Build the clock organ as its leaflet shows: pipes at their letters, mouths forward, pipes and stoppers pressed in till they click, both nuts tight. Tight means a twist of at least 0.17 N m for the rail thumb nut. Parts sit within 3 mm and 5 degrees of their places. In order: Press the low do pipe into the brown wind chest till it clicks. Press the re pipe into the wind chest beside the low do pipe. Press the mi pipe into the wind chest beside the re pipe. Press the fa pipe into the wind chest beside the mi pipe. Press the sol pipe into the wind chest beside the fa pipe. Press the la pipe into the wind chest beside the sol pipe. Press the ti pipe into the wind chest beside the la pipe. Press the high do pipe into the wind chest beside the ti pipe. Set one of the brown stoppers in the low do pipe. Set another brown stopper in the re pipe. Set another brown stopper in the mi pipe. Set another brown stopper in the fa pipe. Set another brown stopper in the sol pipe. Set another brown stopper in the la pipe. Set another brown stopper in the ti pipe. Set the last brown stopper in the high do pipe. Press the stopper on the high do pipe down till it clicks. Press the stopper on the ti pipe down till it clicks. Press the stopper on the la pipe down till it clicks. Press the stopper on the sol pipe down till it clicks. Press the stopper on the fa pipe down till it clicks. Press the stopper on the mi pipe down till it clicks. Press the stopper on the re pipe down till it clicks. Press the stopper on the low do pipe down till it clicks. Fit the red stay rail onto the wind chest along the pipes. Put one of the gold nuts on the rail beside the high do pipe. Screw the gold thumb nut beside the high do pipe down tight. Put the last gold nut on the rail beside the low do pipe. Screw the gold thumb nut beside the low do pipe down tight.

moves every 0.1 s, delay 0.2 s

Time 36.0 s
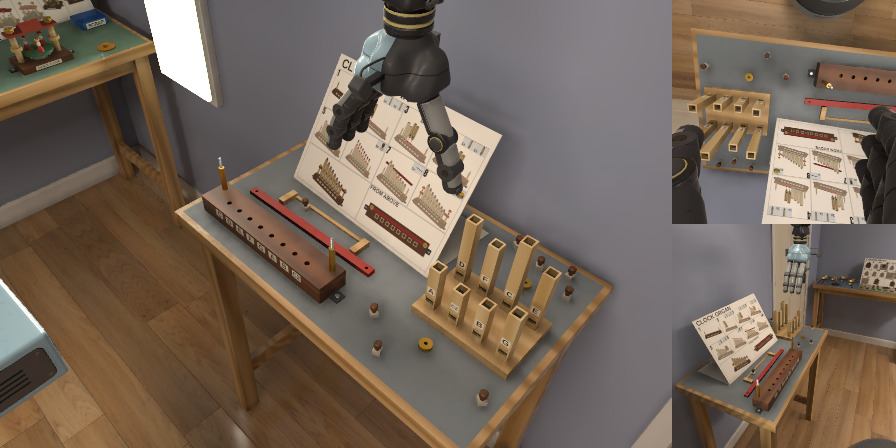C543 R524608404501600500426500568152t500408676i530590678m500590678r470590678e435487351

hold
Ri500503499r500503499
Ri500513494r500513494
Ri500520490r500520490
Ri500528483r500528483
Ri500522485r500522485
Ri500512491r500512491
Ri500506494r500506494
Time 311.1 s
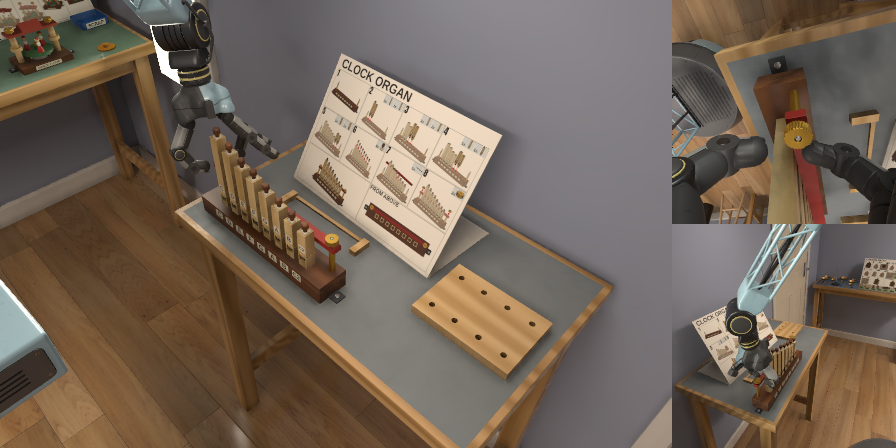C543 R443667476512597479588500547027t500473658i530622660m500523660r470615666e405510424

R504500508m500502501
R493500507m500503501
R489500511
R491500514t500503499
R496500516
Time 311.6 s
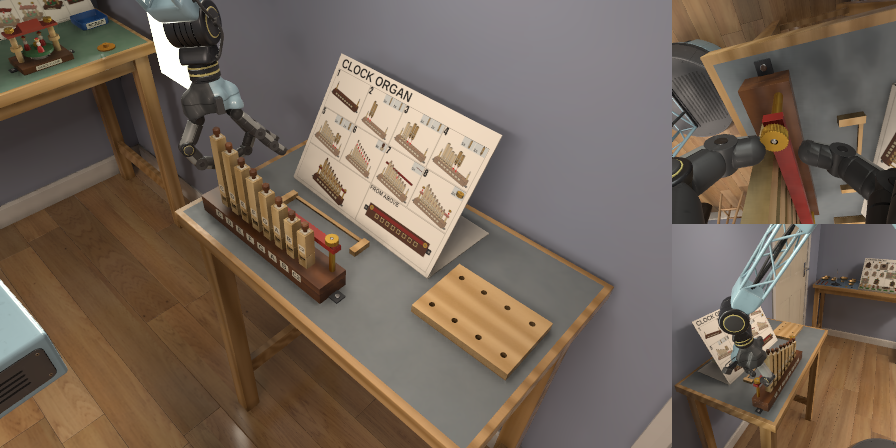C543 R444667480512597479588500547029t500471659i530622660m500524660r470615666e406512426

R500500515t500504498
R496500508
R490500500
R484500492t500505498
R484500488t500501500
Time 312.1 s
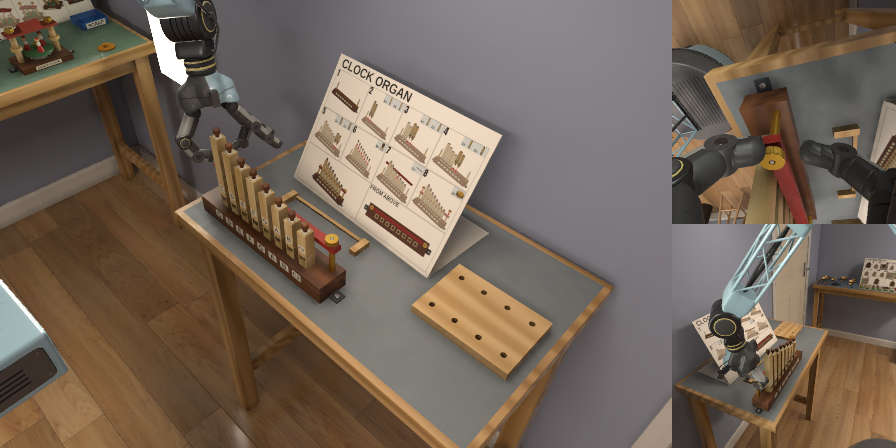C543 R441667484512597479588500547027t500474657i530622660m500524660r470615666e404514428

R495500490t500499501
R506500492
R511500488
R510500485m500496499
R504500484
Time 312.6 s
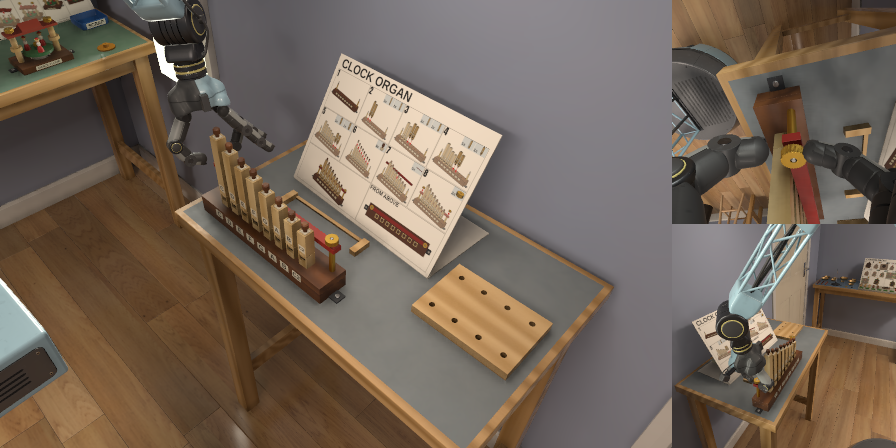C543 R440667480512597479588499548030t500474658i530622660m500527661r470615666e403511426

R500500485m500495499
R505500493m500494498
R512500501m500493498
R512500504m500494498
Rm500499500
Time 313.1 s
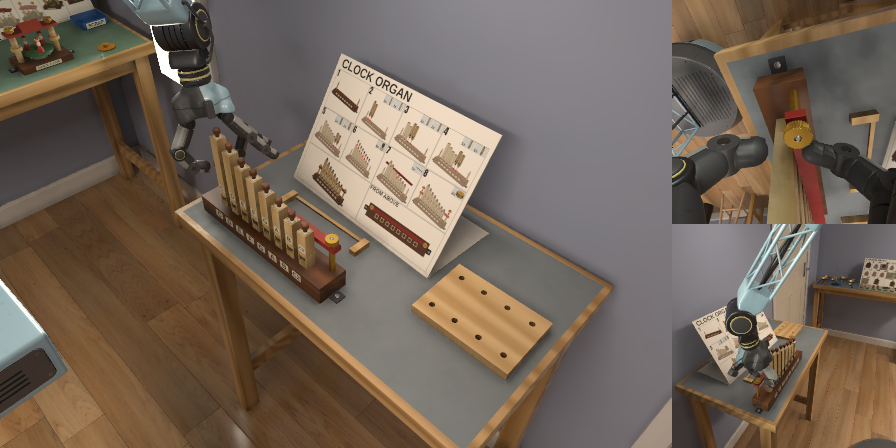C543 R443667476512597479588500547027t500474658i530622660m500523660r470615666e405510425

Rm500502501
hold
R500500501500496500500
R495501507500476500500
R491501513500458500500m500501500
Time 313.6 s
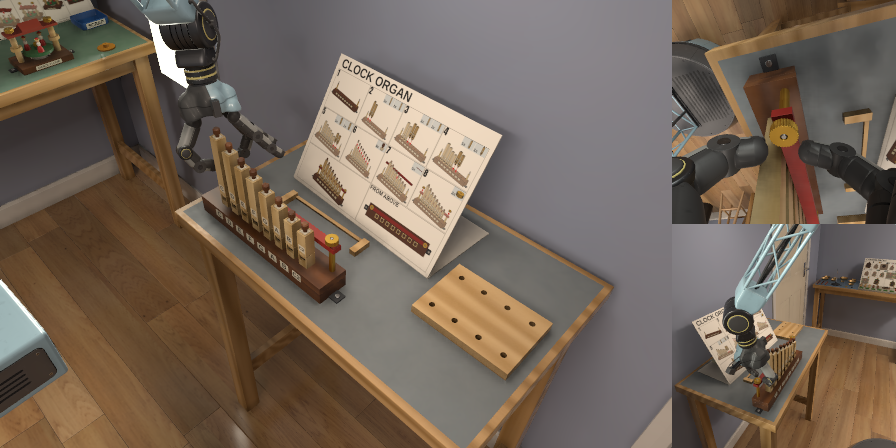C543 R445667476512597479587500549027t500474658i530622660m500524660r470615666e405511425

R492501511500466500500
hold
hold
hold
R499500500500483500500t500502500i500503497m500498500r500510491
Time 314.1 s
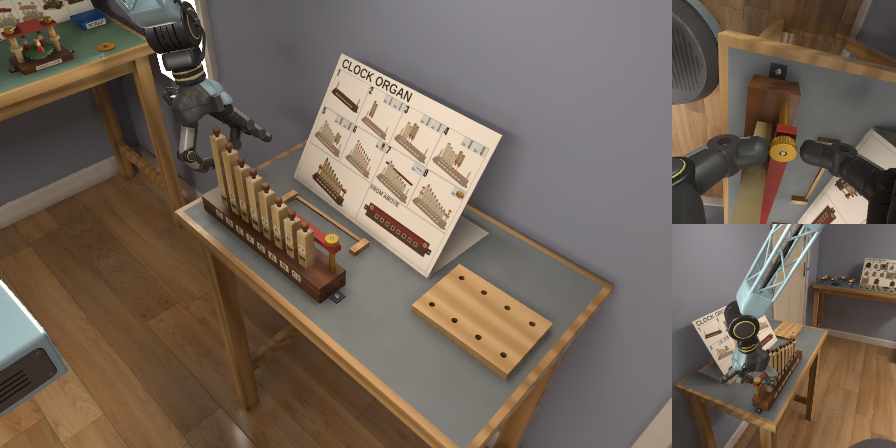C543 R443667480519597485560500580028t500474658i530622660m500524660r470614666e404509424

R499500500500469501500t500505500m500495500
R500499499500477501500m500495500
R501499499500494500500t500501500m500495500
R500500500500502500500t500500499m500497498
R500500500500504500500t500505497i500501499m500490495r500503497
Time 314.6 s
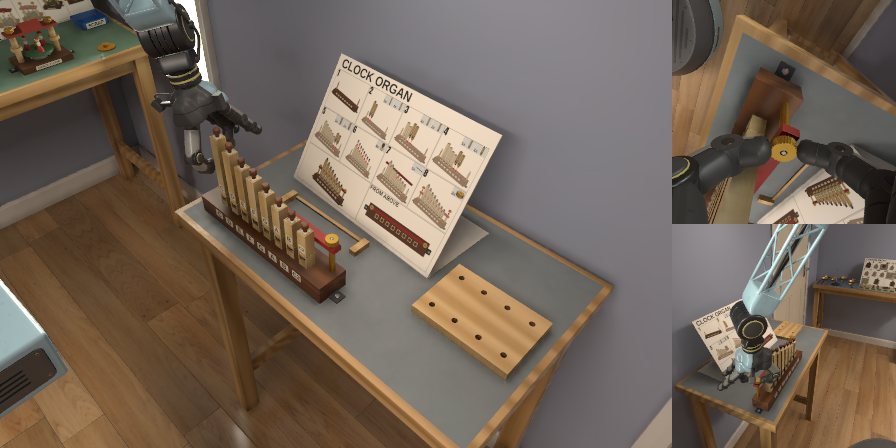C543 R442667480522597491536500593021t500477658i530621660m500521661r470619662e405507421

Rt500510495i500497503m500484491r500499501
R500500500500504500500t500511494i500493505m500482490r500495504
R500500500500518500500t500512494i500492506m500482490r500494504
R500500500500534500500i500492506r500494504
R500500500500542500500t500511495i500492505m500482491r500494504
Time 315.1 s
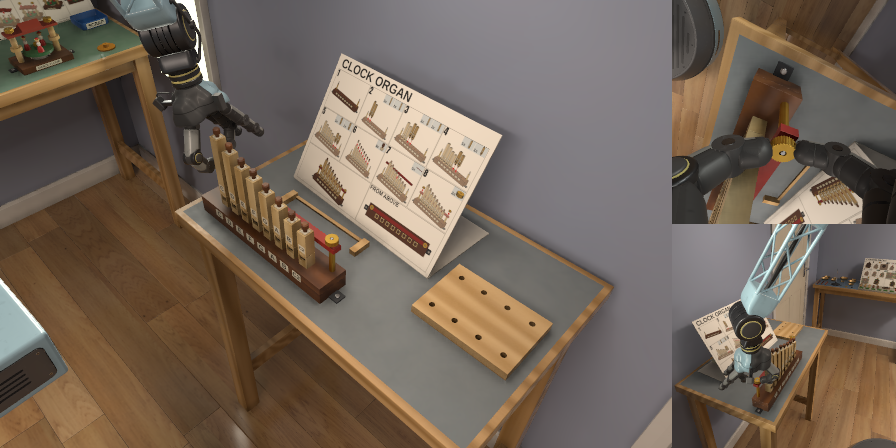C543 R442667480521597488548500588018t500478657i530614666m500519659r470614666e405508423

R501499500500544499500i500493505r500492505
R501500500500544500500e503509509
R500500500500541500500i500496502r500494503
R500500500500527500500i500501499r500495502
R500500500i500502499r500495502
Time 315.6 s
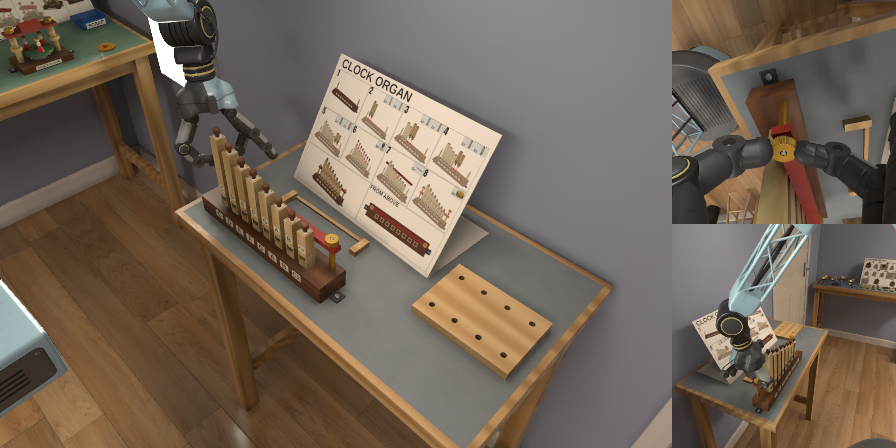C543 R442667480507597477595500530018t500478657i530605672m500519659r470604672e405513428

Ri500498501r500494503
R500500500500500500500i500497502m500481490r500494503
R500500500500502500500i500498501
R500500499500509500500i500499501
R500500499500517500500
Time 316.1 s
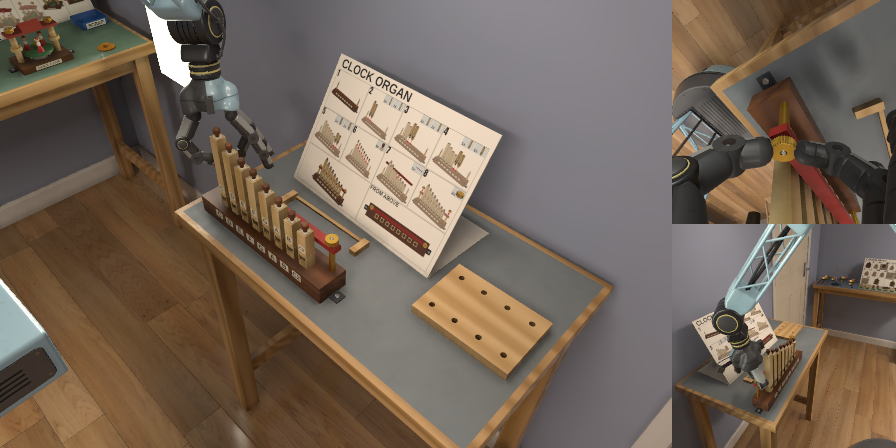C543 R442667480505597476598500520018t500478657i530604673m500519660r470595676e405514428

R500500499500521500500i500499500
R500500498500521500500i500503498
R500500497500513500500
hold
R499500496500502500500
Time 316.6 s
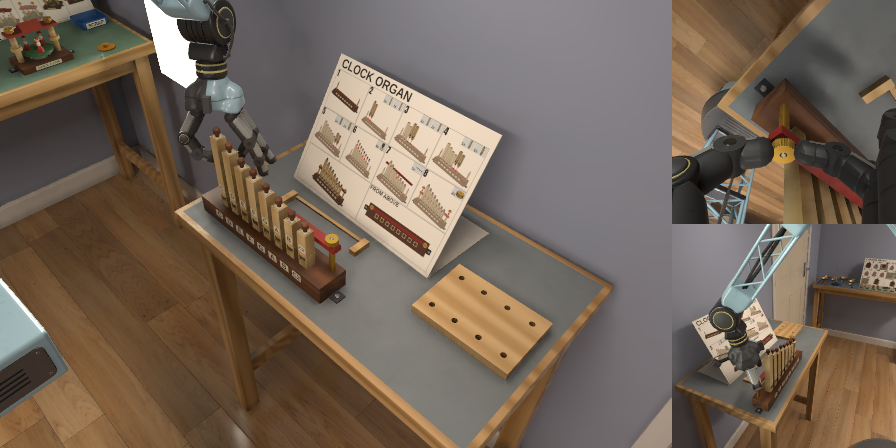C543 R442667481498597476600500491017t500479657i530603674m500519660r470595676e406515429

hold
hold
R499500497500499500500t500508496m500486493
R499500497500494500500t500503499i500501499m500495498
R499501497500474500500t500499500i500501500m500499500
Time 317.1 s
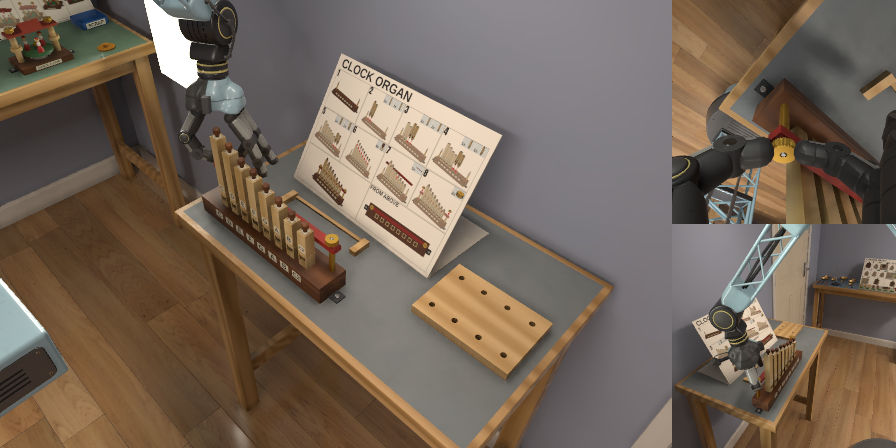C543 R442667481497597476600500491017t500479657i530605672m500519660r470595676e406515429

R499502497500454500500m500501500
R499502497500443500500t500499500i500502499
R500501498500444500500t500499500m500501500
R500500499500463500500t500497500i500501500m500502500r500502499
Rt500496500i500501500m500504500
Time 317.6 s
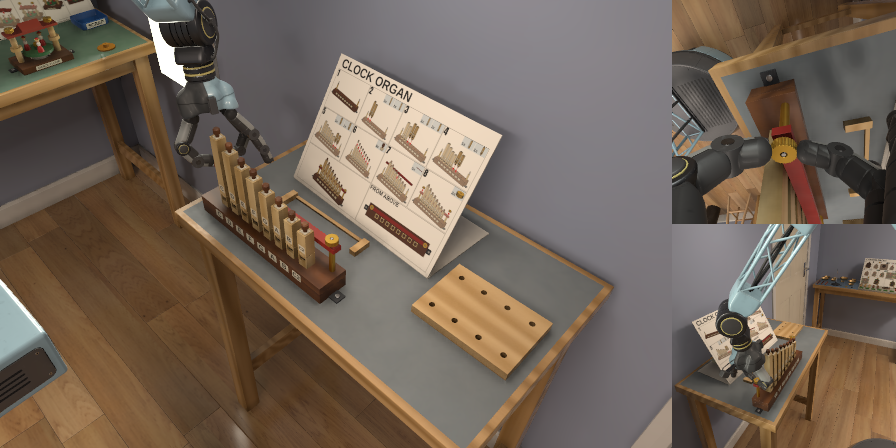C543 R442668480514597481579501561022t500477657i530605672m500522660r470595677e405512426

Rt500496500m500503499
Rt500498500i500505497r500508496
R499500500500499500500t500503501i500520485m500498500r500529481
R500500500500491500500t500506501m500496501
R500500500500484500500
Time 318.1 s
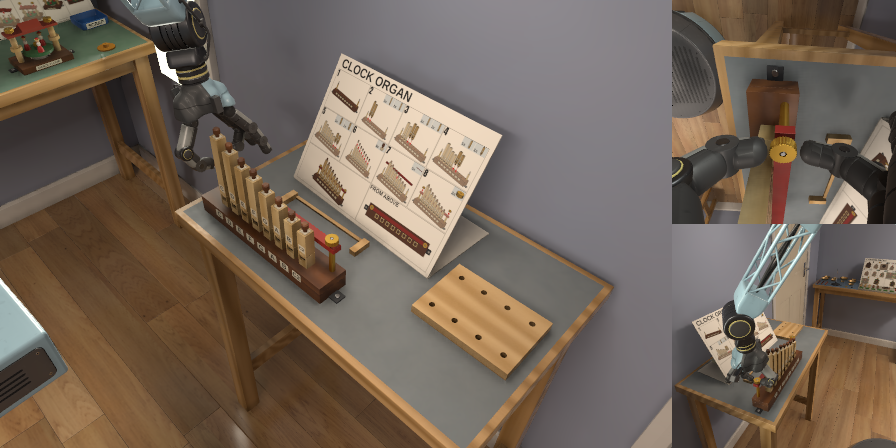C543 R442667480517597483571500571028t500473657i530611668m500524660r470606671e404511425

Rt500501500m500495500
Rt500498500m500494500
R501500500500502500500t500502498i500499500m500493497r500499500
R500500500500504500500t500511494i500496503m500483490r500496503
Rt500518489i500493506m500474482r500493506
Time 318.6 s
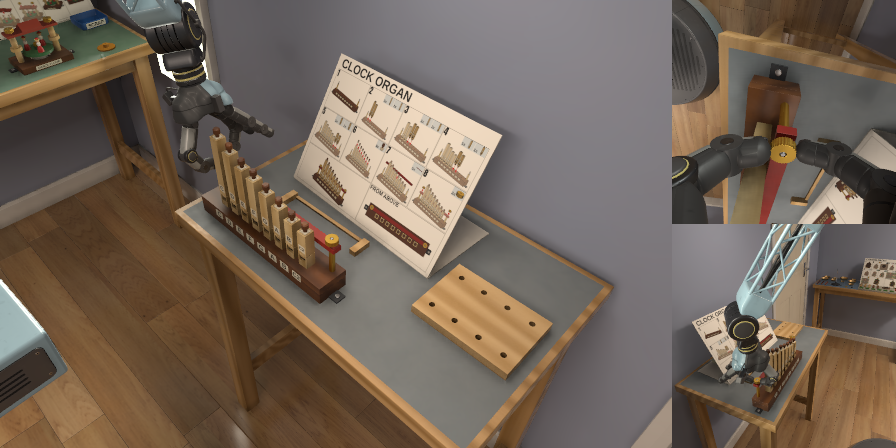C543 R442667480519597485561500579021t500476658i530624658m500519661r470624658e404510424

Rt500519489i500492506m500472481r500492506
Rt500519490i500492506m500471482r500492506
R500498500501501500500i500492506r500492506
R500498500500507500500i500492505r500492505
R500499500500513500500i500492505r500492505
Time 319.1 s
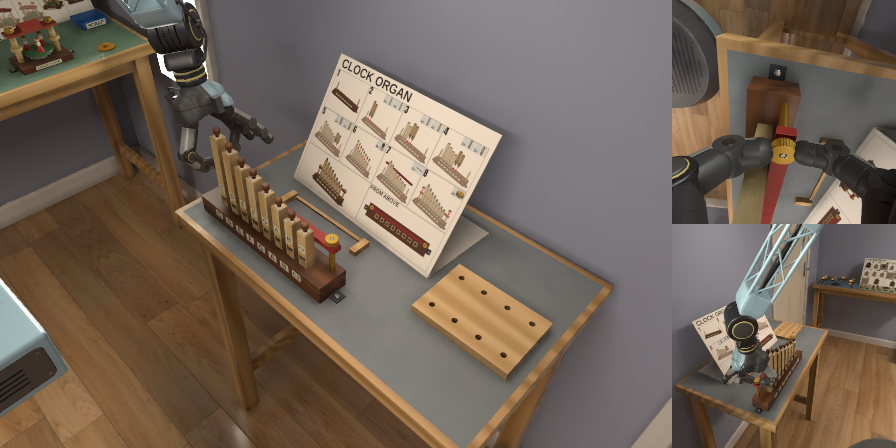C543 R442668480518597485563500578017t500478657i530613666m500518659r470613666e404510424

R500499500500517500500i500492505r500492505
R500499500500518500500i500492505r500492505
R501499500500518500500i500492505r500492505e503504503
R502499498500518500500i500493504r500493504
R502499497500518500500
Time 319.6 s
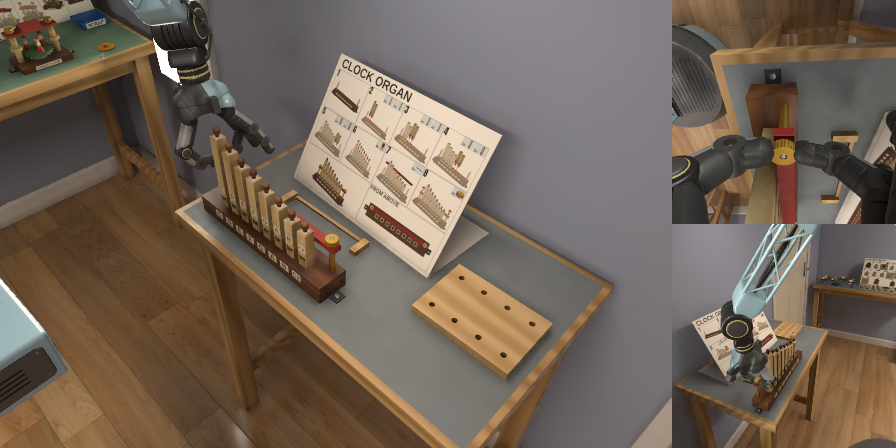C543 R442668481514597481582500557015t500479657i530601673m500518659r470601673e404512426

R502499497499517500500
R502499497500511500500
R502499496500505500500
R502499496
hold
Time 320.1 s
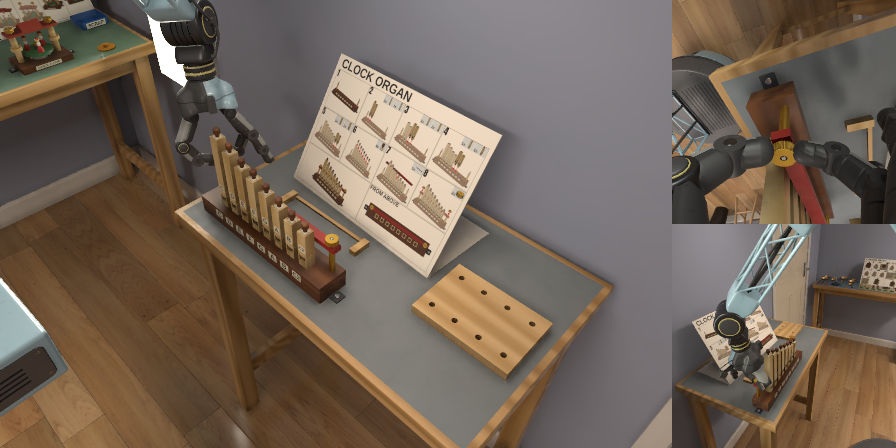C543 R442668481509597478592500539016t500479658i530597676m500518659r470597676e405513428

Rt500514491m500478487
R502499496501500499500t500505497m500491496
R502499496501495499500t500499500m500499500
R502499495500476500500m500501500
R502500495500459500500t500499500
R502500496500467500500
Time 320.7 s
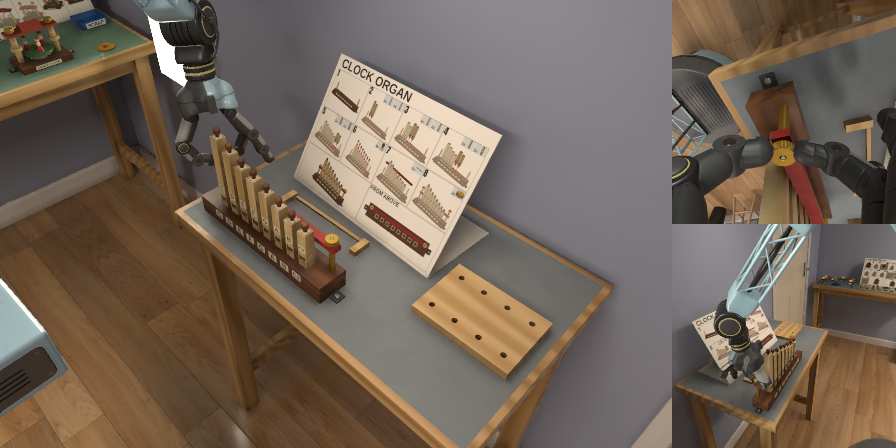C543 R442667481511597479589500545019t500477658i530597676m500519660r470597676e404512427

R501499498501486500500t500498499m500502499
R501500500500497500500t500495499i500509495m500504499r500509495
Ri500516490m500505500r500516491
Ri500520487r500516490
R500500500500499500500t500504500i500520485m500499500r500520485
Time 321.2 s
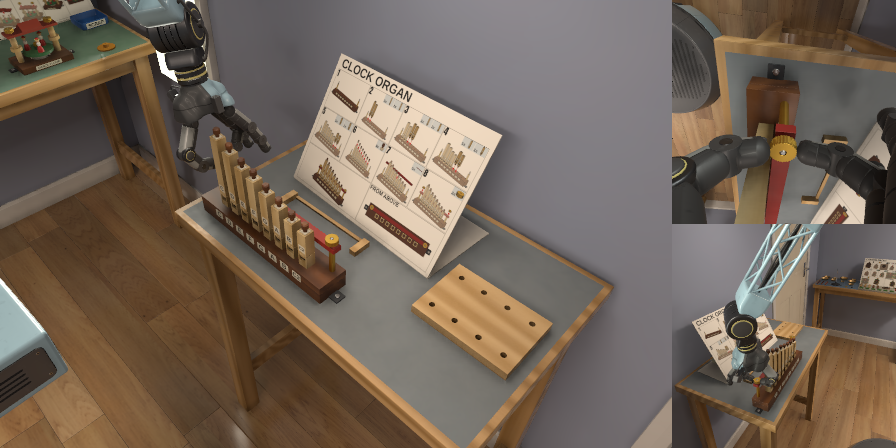C543 R443667480518597484567500575026t500474658i530601674m500523659r470601674e404510425

R500500499500494500500t500507500i500514489m500495500
R500500499500490500500
Rm500496500
R500500500500500500500t500498500m500500501
R500500501500503500500t500505497i500497503m500489495r500499500
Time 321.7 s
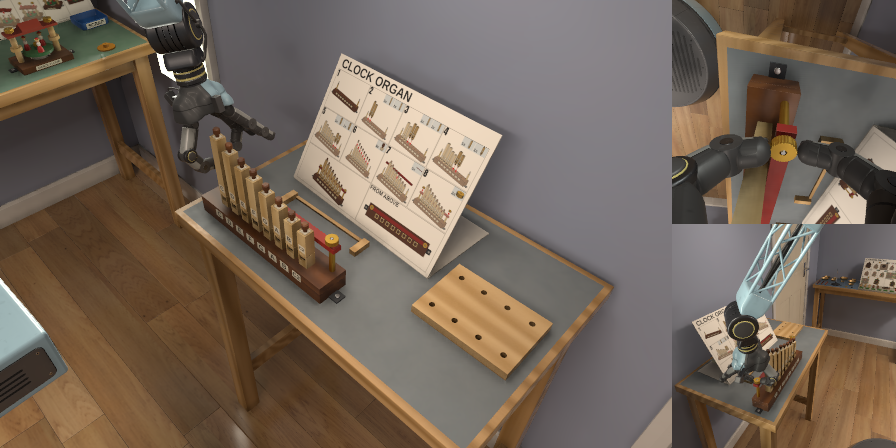C543 R443667480520597485560500580021t500477658i530624657m500521660r470623659e404509424

R500500500500503500500t500512493i500493506m500478487r500496503
R500500500500502500500t500518489m500471481r500492506
Rt500517490i500492506r500493505
Rt500519490i500492506m500472483r500495503
R500499500501501500500i500492506r500498501
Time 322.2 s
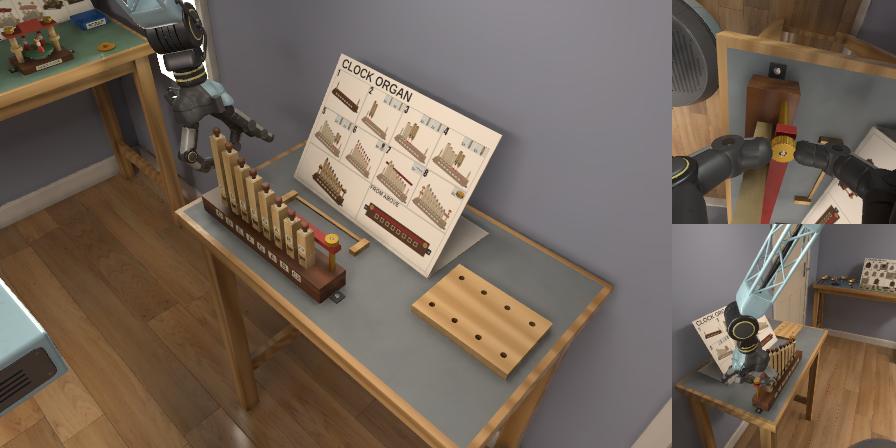C543 R443668480519597485563500578017t500478656i530618662m500518658r470613667e404510424

R500499500500507500500i500492505r500501499
R500499500500514500500i500492505r500503498
R500499500500517500500i500492505
R500499500500518500500i500492505r500504497
R500499500500518500500i500492504
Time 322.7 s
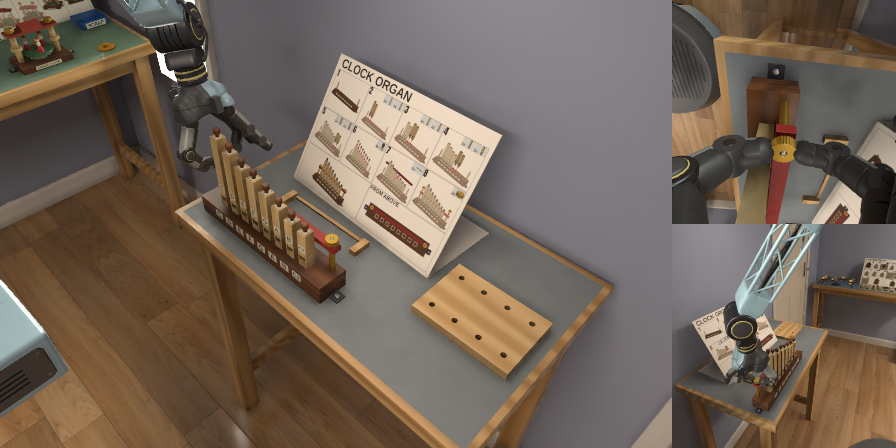C543 R443668480517597483572500569017t500479657i530606670m500519659r470604673e404511425

R500499500500518500500
R500499500500518500500
R500499500500517500500i500496501
R500499500500511500500
R500499500500505500500
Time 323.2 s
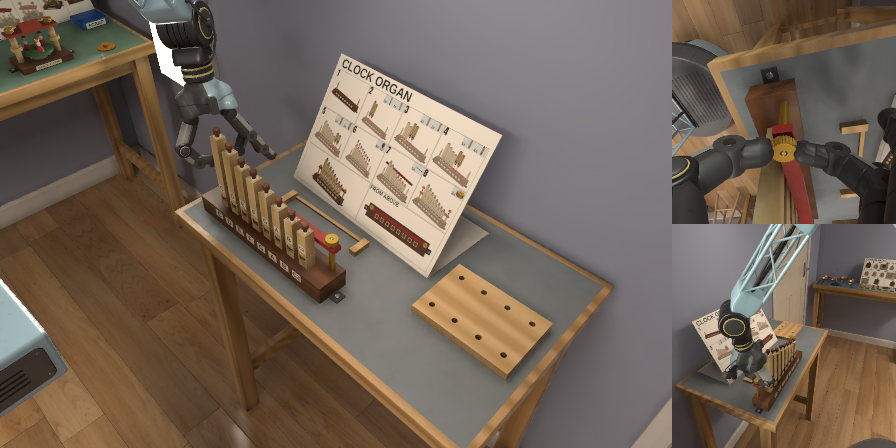C543 R442668480511597478590500544017t500479657i530597675m500519659r470602674e404513427

hold
hold
hold
R501499499500500500500t500514492m500477487r500505497
R501499499500494500500t500505498m500491497r500502499
R500499499500475500500t500499500m500499500r500501500
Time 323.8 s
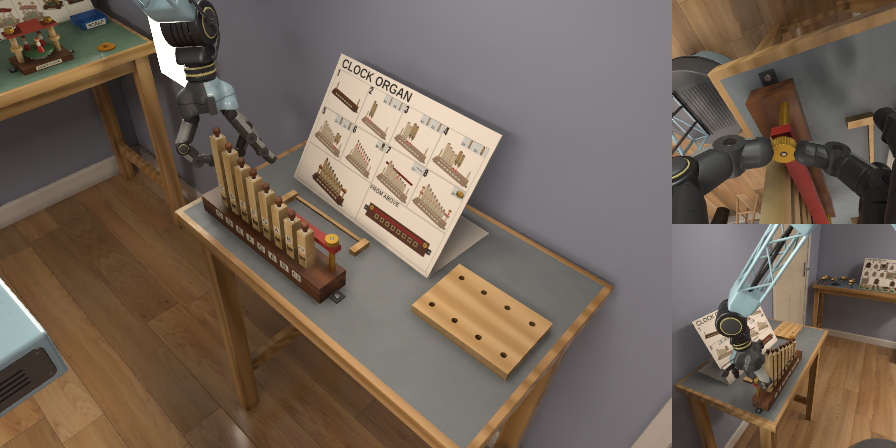C543 R442667480509597478592500539017t500478657i530594676m500519659r470602674e404513428

R500500499500459500500m500501500
R500500499500467500500t500500499
Rt500499499m500500499r500498501
Rt500497500i500506498m500502499r500503498
Rt500496500m500503499r500503499
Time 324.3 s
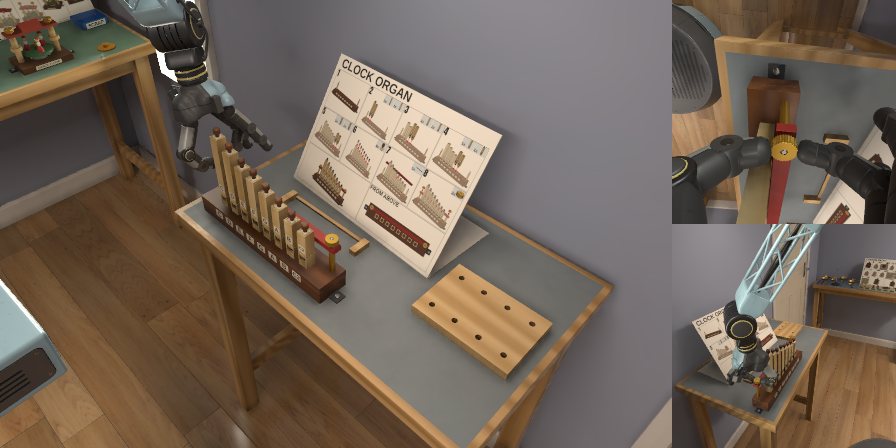C543 R443667480518597484567500575022t500476657i530594676m500521660r470602674e404510425

R500500500500499500500t500502500i500529482m500497499r500517488
R500500500500495500500t500511496i500521487m500484493r500515489
R500500500500490500500t500518492i500508494m500473486r500510492
R500499500t500503499i500507494m500497499r500512490
R500499500500499500500t500509496i500501499m500486493r500508494
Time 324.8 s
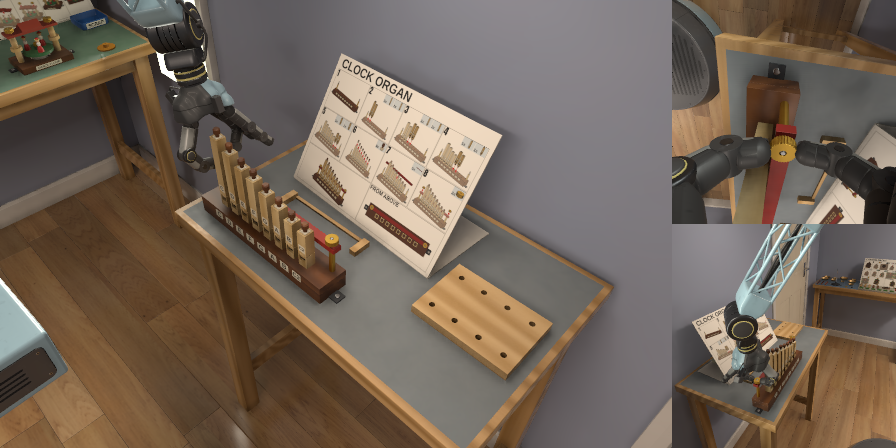C543 R443668480519597485561500579018t500477657i530617663m500519658r470613666e404510424

R500499500500503500500t500516492i500495503m500476486r500503498
R500500500500504500500t500518490i500492506m500473483r500496503
Rt500519490i500492506m500472483r500492506
Rt500519490i500492505r500492506
Ri500492505r500493505
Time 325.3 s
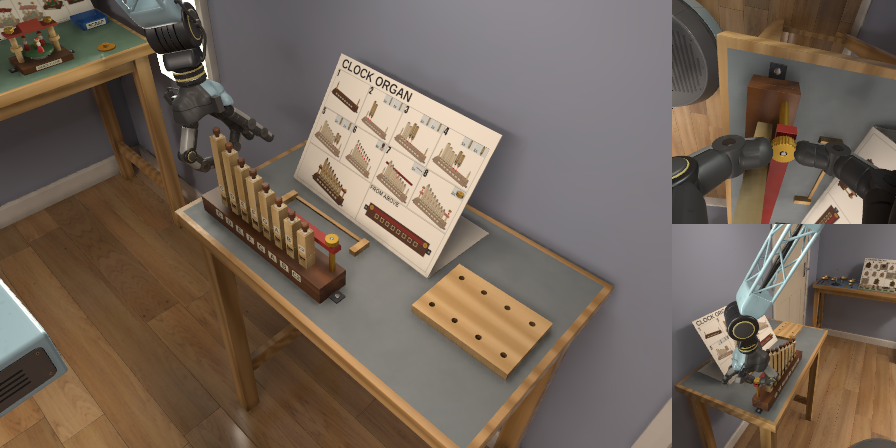C543 R442668480519597485563500578018t500478657i530612667m500519659r470615665e404510425

R501499500500501500500i500492505r500494504
R501499500500507500500i500492505m500471482r500497502
R501500500500513500500i500491504r500498501
R501500500500517500500i500494503r500498501e504504502
R501500500500518500500i500496502r500498501
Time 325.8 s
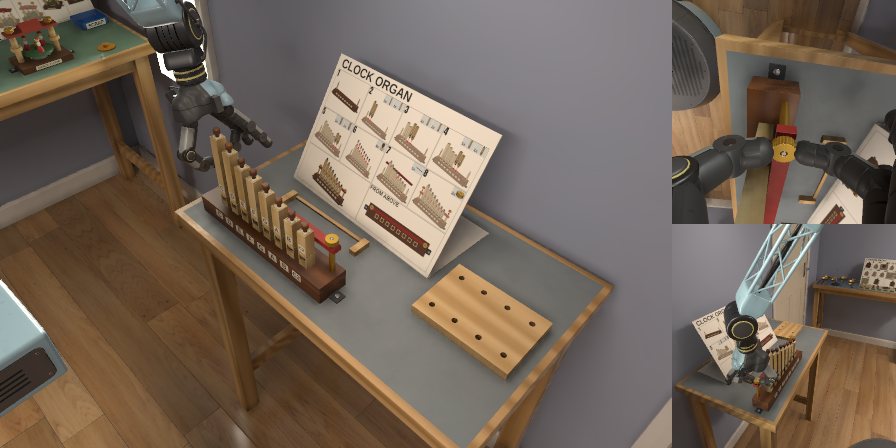C543 R442667480518597483569500572017t500479657i530600674m500519659r470607671e404510425

R501500499500518500500i500497501r500497502
R500499500500518500500r500496502
R500500500500518500500
R500500500500517500500
R500500499500512500500r500498501
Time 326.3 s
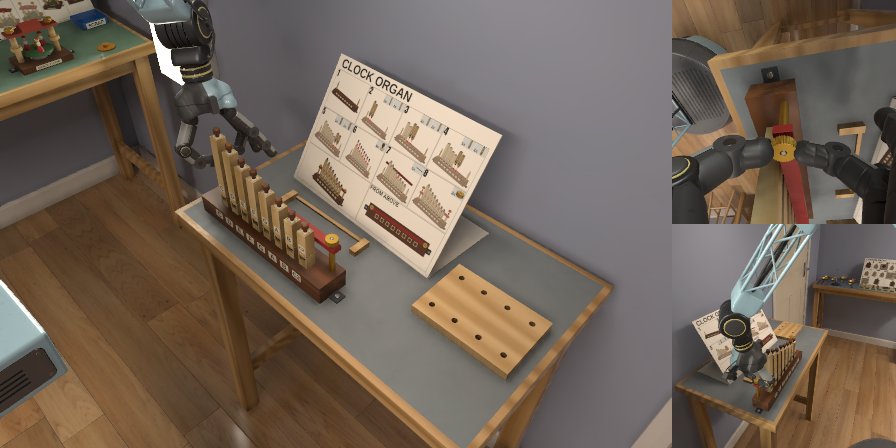C543 R442667480512597479588500547017t500479657i530594676m500519659r470602673e404512427

Rr500497501
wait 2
Rt500510495m500482491
R501500498t500501500m500498500r500501500
Rt500499500m500500501
Rm500501500r500501500
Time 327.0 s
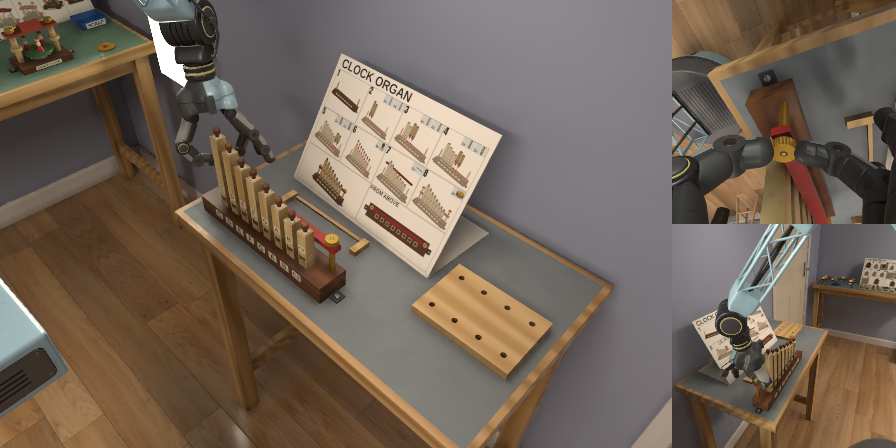C543 R442667480510597478592499538018t500479657i530594676m500519659r470598675e404513427

Rt500499499
Rm500500499
Rt500496499i500502499m500504499r500502499
Rt500491501i500514493m500509499r500513492
Rt500486501i500517491m500513500r500515491
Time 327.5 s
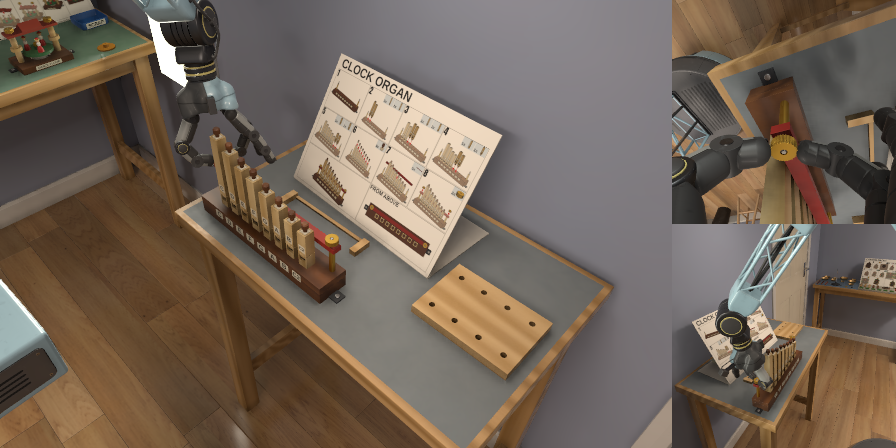C543 R442667480510597478593500538023t500476657i530594676m500522660r470600674e405513427

Rt500488503i500520488m500512502r500514490
Rt500489508i500518488m500511508r500511491
Rt500493508m500508509r500509492
Ri500508494r500508493
Rm500501503r500505496
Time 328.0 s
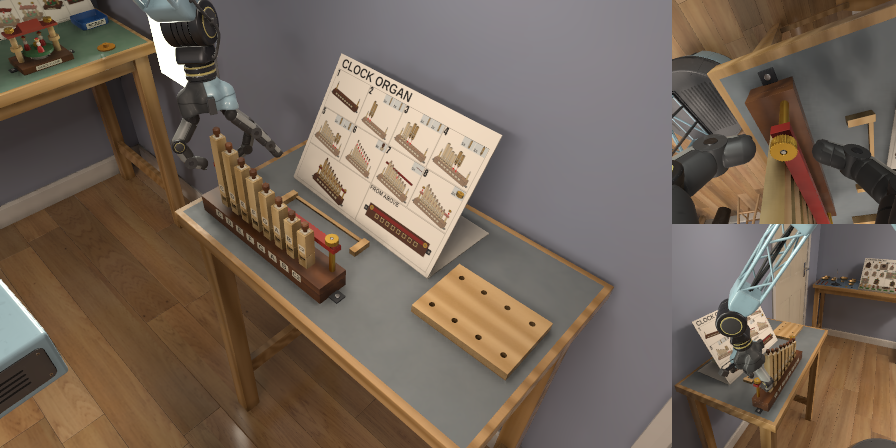C543 R442667480509597478593500538057t500460663i530621660m500539666r470619661e405513427

Ri500502498r500503498
hold
Ri500502498
Rt500499500i500503497
hold
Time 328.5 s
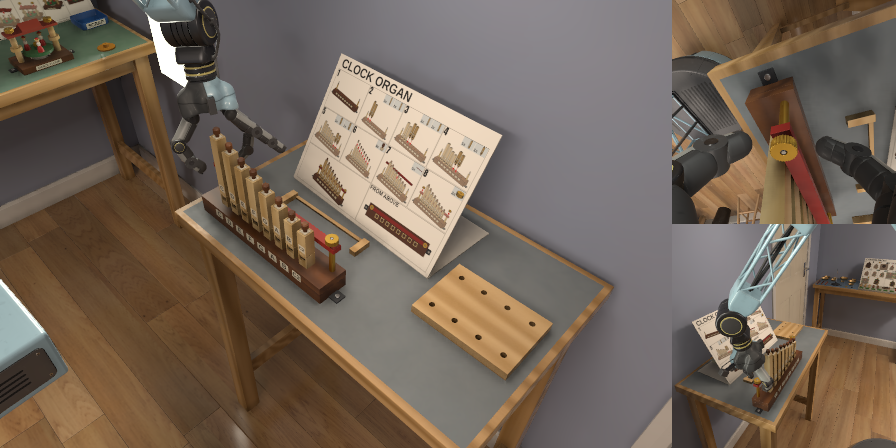C543 R442667480509597478593500538060t500458667i530622659m500541669r470625657e405513427

hold
R500495500
R500484500
R497473503
R491464509
R485460515
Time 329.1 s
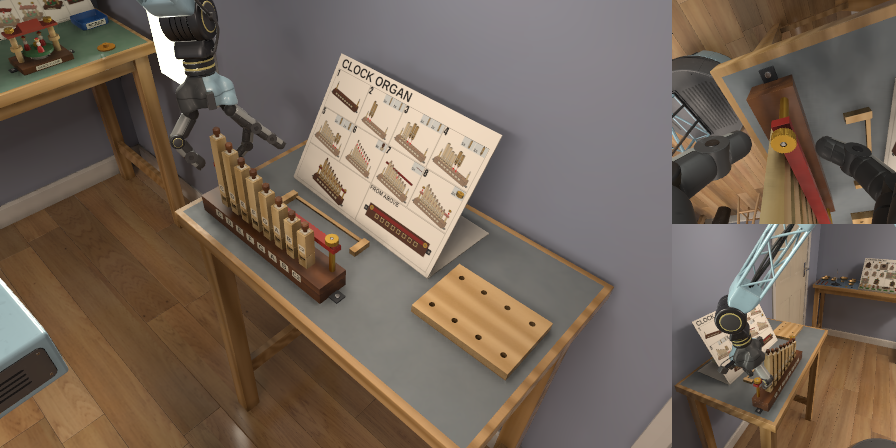C543 R442661480510597478593500538060t500457667i530622659m500541669r470625657e404510424

R482458518
R482458518
R483461517
R486466516
R489474512
